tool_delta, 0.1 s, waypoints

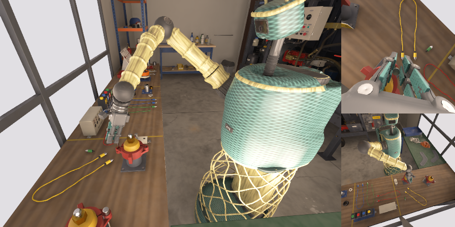R -266 477 583, -32 93 -17, -48 -1 87, 17. Base. Camera 651, 0 51 86, 100 -1 0

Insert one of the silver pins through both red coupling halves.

R498500505500500500491 B500500500
